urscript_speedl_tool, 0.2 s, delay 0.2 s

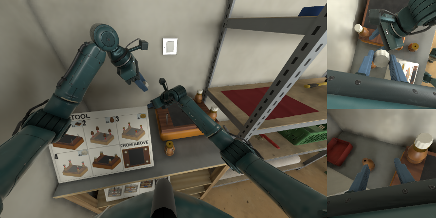R -56 370 508, -54 63 56, 72 0 69, 56. L -84 217 432, 38 86 33, 21 27 -94, 35. Base. Head 0 39. Camera 563, 0 63 78, 100 0 0

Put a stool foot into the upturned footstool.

speedl(in_tool([-0.019, -0.071, 0.179, 0.35, -0.03, -0.26]), a=5) # right
rq_move(125) # right
speedl(in_tool([0.000, 0.000, 0.000, 0.00, 0.00, 0.00]), a=5) # left
rq_move(204) # left
set_base([0.000, 0.000, 0.00])
set_head([0.00, 0.00])
